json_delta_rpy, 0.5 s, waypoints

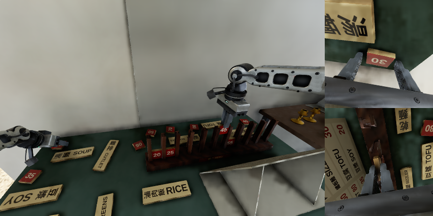R 477 -362 175, 0 0 -100, 100 -2 0, 9. L 677 401 17, 58 -10 -81, 17 99 0, 66. Base. Camera 128 -19 499, 84 -18 -51, -21 -98 0

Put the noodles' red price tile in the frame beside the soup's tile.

{"right": {"position": {"x": -0.2, "y": -0.2, "z": -84.5}, "rotation": {"roll": 0.0, "pitch": -0.1, "yaw": -0.1}, "grip": 0.00}, "left": {"position": {"x": 0.1, "y": 0.2, "z": 0.2}}, "base": {"forward": -0.2, "left": 0.1, "turn_left": 0.0}}
